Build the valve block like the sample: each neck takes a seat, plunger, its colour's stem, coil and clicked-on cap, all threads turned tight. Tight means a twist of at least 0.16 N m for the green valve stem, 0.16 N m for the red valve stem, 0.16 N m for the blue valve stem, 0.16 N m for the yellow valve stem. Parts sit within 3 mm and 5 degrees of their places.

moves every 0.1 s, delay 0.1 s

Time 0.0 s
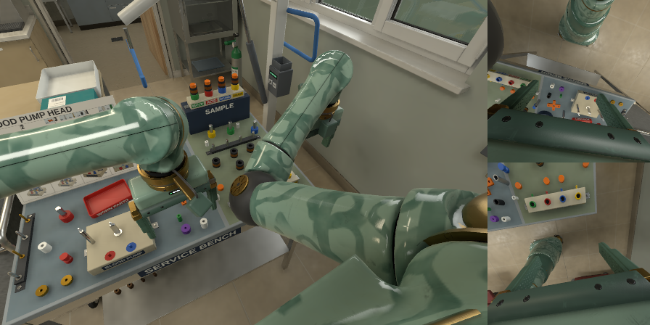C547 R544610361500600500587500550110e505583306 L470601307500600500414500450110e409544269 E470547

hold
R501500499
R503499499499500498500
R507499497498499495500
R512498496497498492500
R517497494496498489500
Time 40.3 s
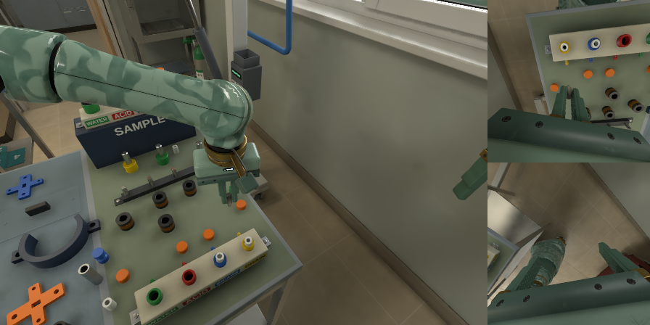C545 R599574303500600500600500491110e635537243 L493602320500600500402500482011e426523308 E505545

L519507468500508500500
L511509480500509499500
L505509491500508499500
L501506497500505500500
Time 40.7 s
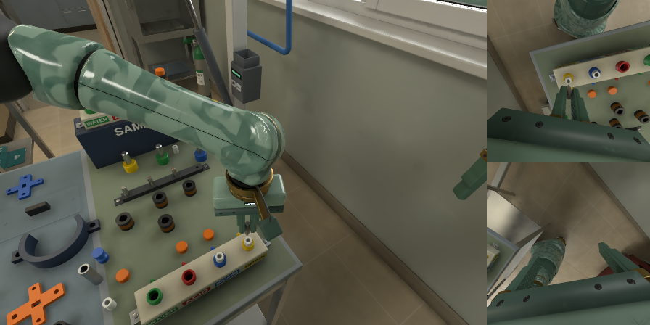C545 R599574303500600500600500491110e635537243 L501605307500600501400500495011e434523309 E505545

L500502499500502500500
hold
hold
hold
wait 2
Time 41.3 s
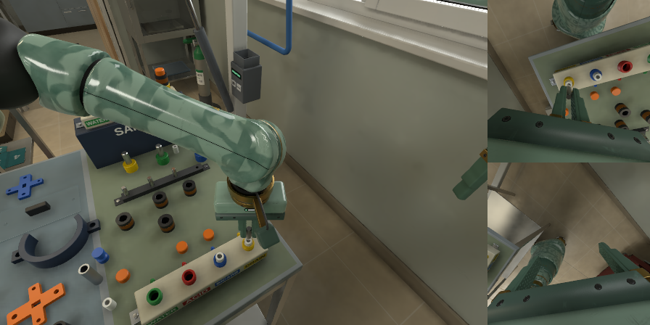C545 R599574303500600500600500491110e635537243 L502606306500600500400500499011e435524309 E505545

L499502500
L499504500
L499507500
L500509500
L500509499
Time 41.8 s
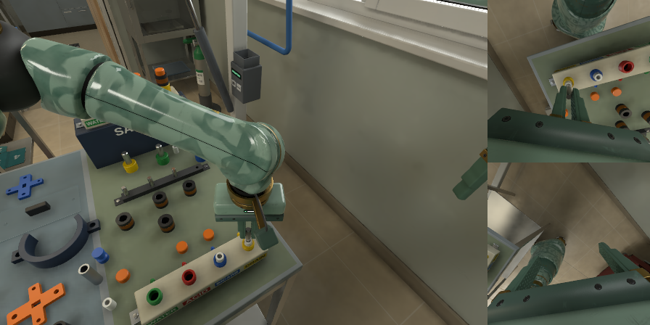C545 R599574303500600500600500491110e635537243 L502608306500600500400500499011e435526309 E505545

L500506499
hold
hold
hold
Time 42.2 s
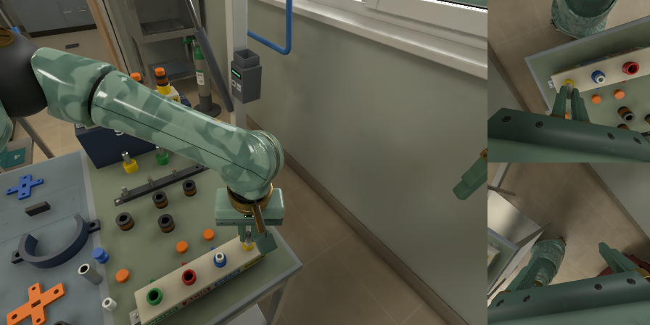C545 R599574303500600500600500491110e635537243 L502611306500600500400500499011e435528310 E505545

L500500500500500500514
hold
hold
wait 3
L499488499500496500500
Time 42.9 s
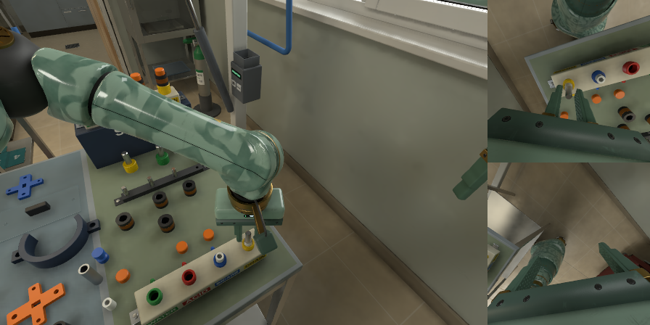C545 R599574303500600500600500491110e635537243 L502611306500600500400500499025e435528310 E505545

L497477502500493500500
L485478515500492500500
L472487529500491500500
L465496537499491500500
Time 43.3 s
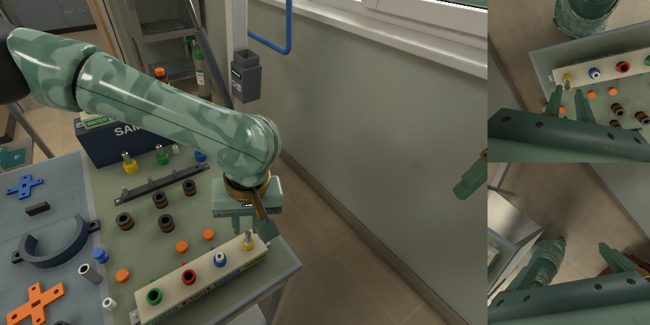C545 R599574303500600500600500491110e634537243 L499604309500600500400500491025e431523309 E505545

L464501538499492500500
L465505537500492500500
L464506537501491501500
L464507538501491501500
